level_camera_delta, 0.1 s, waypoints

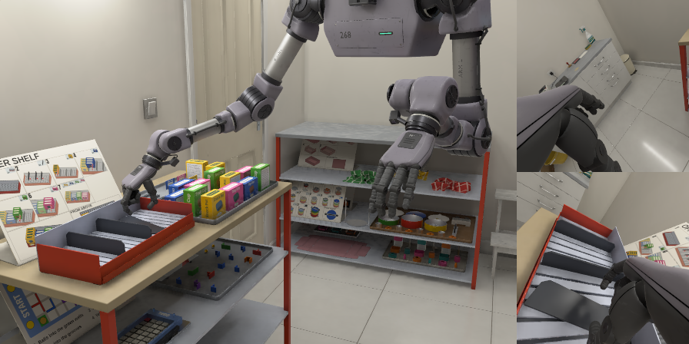R -367 471 1407, 0 100 0, -78 0 -63, 34, tips 16 13 114, 24 81 118, 5 43 74, -11 40 66, -27 38 59. L 258 289 897, 0 100 0, 72 0 69, 96, tips 15 12 123, 26 -105 124, 5 -106 125, -16 -106 122, -40 -102 103. Base. Camera 558, 0 25 97, 100 1 0

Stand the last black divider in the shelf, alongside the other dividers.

R500519500500499501488t500510498i499489497m500500498r500500498l500500497 L500500500 B500500500
